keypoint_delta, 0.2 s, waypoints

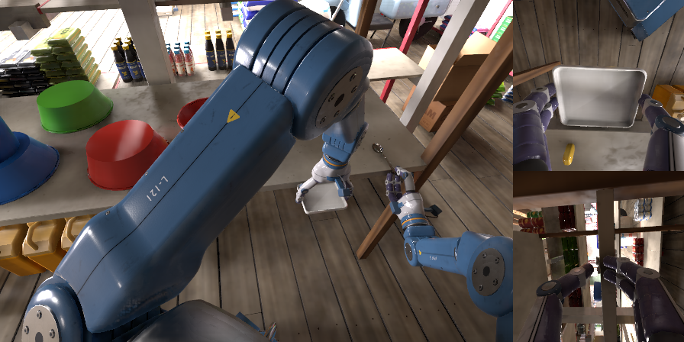R 412 568 490, 6 -5 100, -1 100 5, 13, tips 0 -16 146, 12 15 146, -12 14 146. L 178 569 414, 0 100 4, -99 0 -14, 115, tips 0 66 146, 12 -66 147, -12 -66 148. Camera 1289, -1 75 67, 100 1 0

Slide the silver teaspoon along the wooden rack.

R500500500500510501500491500t500506499i500496500m500496500 L500500500515500502485500498t500487502i500510502m500510502
